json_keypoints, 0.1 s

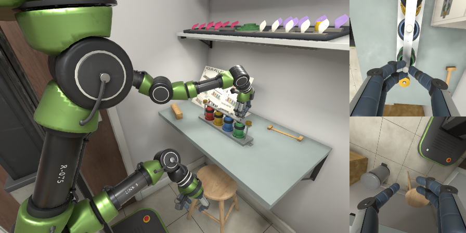R 272 -272 860, 10 -3 -99, -47 88 -8, 34, tips 0 -26 146, 12 25 146, -12 25 147. L 728 -103 1009, 0 0 -100, 100 -1 0, 1, tips 0 9 145, 12 -12 146, -12 -6 146. Base. Camera 51 -568 1484, 43 74 -52, 84 -54 -8
{"right": {"points": [260.3, -268.0, 978.9, 285.2, -295.4, 861.6, 259.7, -248.0, 857.5], "thumb": [0.0, -25.8, 145.7], "index": [11.5, 25.5, 146.5], "middle": [-11.5, 25.1, 147.0]}, "left": {"points": [728.3, -102.8, 1128.6, 738.4, -102.9, 1008.6, 717.4, -102.7, 1008.7], "thumb": [0.0, 8.9, 144.9], "index": [11.5, -12.0, 146.4], "middle": [-11.5, -6.3, 145.8]}, "base": [0.0, 0.0, 0.000]}

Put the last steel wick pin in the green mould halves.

{"right": {"points": [260.4, -268.0, 978.8, 285.1, -295.5, 861.5, 259.7, -248.2, 857.4], "index": [11.5, 25.6, 146.4], "middle": [-11.5, 25.2, 147.0]}, "left": {"points": [728.4, -103.0, 1127.6, 738.0, -102.9, 1007.6, 718.0, -102.8, 1007.6], "thumb": [0.0, 2.3, 142.3], "index": [11.5, -1.3, 141.7], "middle": [-11.5, -4.4, 144.6]}}
